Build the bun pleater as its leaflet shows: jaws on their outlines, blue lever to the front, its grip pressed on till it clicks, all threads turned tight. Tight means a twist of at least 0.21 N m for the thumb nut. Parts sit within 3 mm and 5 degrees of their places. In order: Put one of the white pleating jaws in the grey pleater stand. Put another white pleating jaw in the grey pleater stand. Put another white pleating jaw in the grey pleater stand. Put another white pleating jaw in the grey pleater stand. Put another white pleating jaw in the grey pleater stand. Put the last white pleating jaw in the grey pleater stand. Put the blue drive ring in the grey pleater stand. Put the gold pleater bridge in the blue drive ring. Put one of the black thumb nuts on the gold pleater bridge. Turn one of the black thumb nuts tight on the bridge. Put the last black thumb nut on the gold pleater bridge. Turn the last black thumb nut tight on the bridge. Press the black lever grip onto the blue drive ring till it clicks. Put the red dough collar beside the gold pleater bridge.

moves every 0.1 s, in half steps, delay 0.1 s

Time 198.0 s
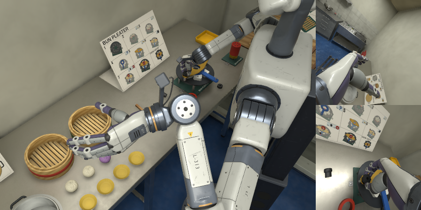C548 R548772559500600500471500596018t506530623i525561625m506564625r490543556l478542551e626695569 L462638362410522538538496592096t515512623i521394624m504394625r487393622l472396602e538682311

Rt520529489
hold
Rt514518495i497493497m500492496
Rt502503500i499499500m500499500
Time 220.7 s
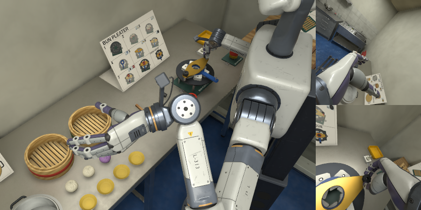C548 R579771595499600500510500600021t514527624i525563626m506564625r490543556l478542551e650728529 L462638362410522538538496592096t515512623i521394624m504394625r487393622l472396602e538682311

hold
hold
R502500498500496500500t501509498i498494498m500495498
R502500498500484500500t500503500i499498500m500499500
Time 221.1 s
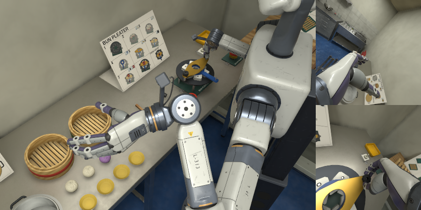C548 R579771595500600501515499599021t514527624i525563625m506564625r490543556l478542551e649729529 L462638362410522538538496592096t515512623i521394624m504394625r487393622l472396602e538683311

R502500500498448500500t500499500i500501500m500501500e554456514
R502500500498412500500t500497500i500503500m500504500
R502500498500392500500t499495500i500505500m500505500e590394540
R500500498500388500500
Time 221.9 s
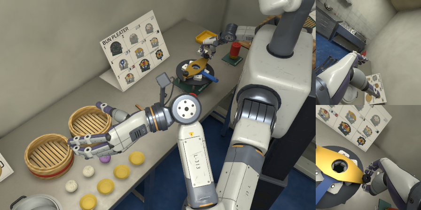C548 R580771595501600500423501564032t514522624i524569626m505570625r490543556l478542551e669697545 L463638362410521538538496592096t515512623i521394624m504394625r487393622l472396602e538683311

R500500502500440502500m501501500r500499503l500499503e481456537
R499500504500446500500i499500499r500498504l501498503e489516504
R500498502500444500500l501498503e490554486
R500500498500430500500e478572486
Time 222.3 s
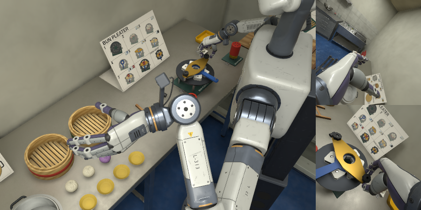C548 R580771595501600500403501525034t515523624i524572626m506571625r490540561l478539556e666686553 L462638362410522538538496592096t515512623i521394624m504394625r487393622l472396602e538683311

R499500496500412502500r500500502
R498500498500398502500l500501501
R498500502500392500500r500501501
R500500502500390498500r500501501l500501501
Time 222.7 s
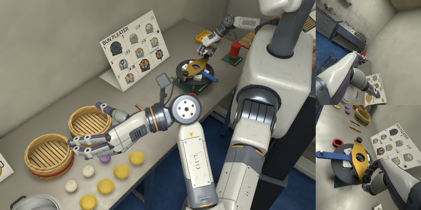C548 R579771594500600500406500467034t515523624i523571625m506572625r490539565l479538558e658696554 L463638361410521538538496592096t515512623i521394624m504394625r487393622l472396602e538682311

R502498502500390498500
R504498501500392498500
R504500501500392498500
R504500501500390498500e417510524
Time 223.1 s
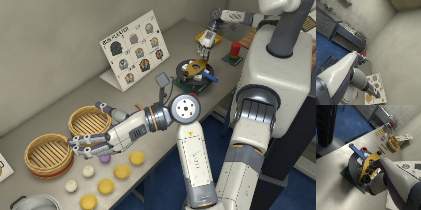C548 R579770594499600500455500411034t515522624i523571625m506572625r490540566l478539559e641696564 L462638362410522538538496592096t515512623i521394624m504394625r487393622l472396602e538682311

R502500502500390498500
R502500502503388496500
R502502502503388496500e455492514
R502502502503404496500t500504500i500497500m500495500
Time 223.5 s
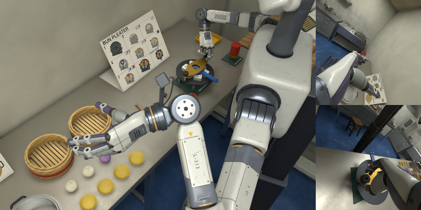C548 R579770594499600499530500405034t515522624i523571625m506572625r490540566l478539559e626698568 L462638362410522538538496592096t515512623i521394624m504394625r487393622l472396602e538682311

R504500503502442498500e488484510
R504500501500476498500t500504500i500497500m500495500
Rt500503500i500497500m500495500
R500502500500520500500t500499500i500497500m500495500e502494502
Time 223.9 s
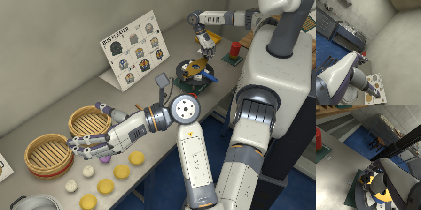C548 R580770595500600500570500428027t515525624i523569625m506567625r490540566l478539559e623695570 L462638361410522538538496592096t515512623i521394624m504394625r487393622l472396602e538682311

R500502500500564500500i500497500m500495500
R500502500500598500500i500497500m500501499
R500500500500612500500i500497500m500501499
R502500500500614500500i500497500
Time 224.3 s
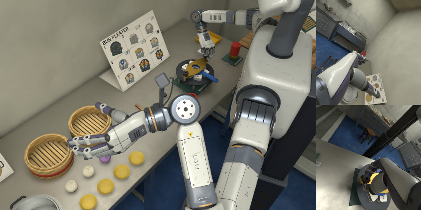C548 R579771594500600500539500408026t514524624i523565625m507564626r490540566l478539559e625695570 L462638361410522538538496592096t515512623i521394624m504394625r487393622l472396602e538683311

R502500500500612502500t501502500i500501500m500498500
R500498502502600502500t501508499i500499500m500495499r500500499l501500499
R498498502500578500500t502513497i499496499m499493498r500500497l501500497
R496498501500556500500t501514497i499495499m499492497
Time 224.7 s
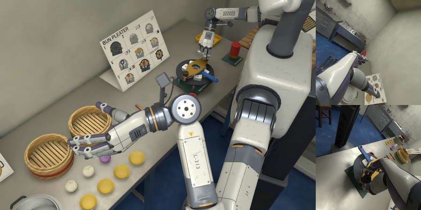C548 R580771595500600500464500407025t515525624i524565625m507565625r490540566l479539559e637688569 L463637362410521538538496592096t515512623i521394624m504394625r487393622l472396602e538683311

R498500502500548502500t501511498r500500497
R498498502502546502500t500509498m500493498r500500497l501500498
R498500502502544502500t500509498l501501498e520456500
R496500499500546500500r500500497l500501498e530482489
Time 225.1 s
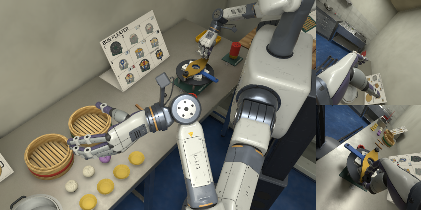C548 R580771595500600500432500426022t515527624i523563625m506564625r490540562l479539556e643678570 L463638362410521538538496592096t515512623i521394624m504394625r487393622l472396602e538683311

R498500500500550500500r500500497l500500498e547510476
R500500502500550500500e555526467
R500500502500550502500t500513497i500497499r500501497l500501498e556532461
R500500502500562500500t500510498i500498500l500501498e559532456
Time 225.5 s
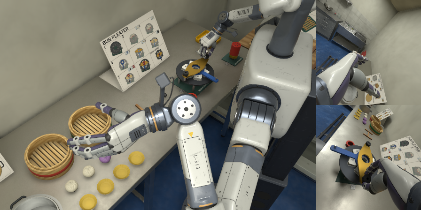C548 R579771594501600500412500453022t515526624i523562625m507564626r490540559l479540553e651678566 L463638362410522538538496592096t515512623i521394624m504394625r487393622l472396602e538683311

R502500502502576500500
R501500504502584500500i500498499r500501499l500501499
R502500502500572500500t499509498e524472488
R500502502500558500500t499509497i499495498m499491496r500502499e519492487
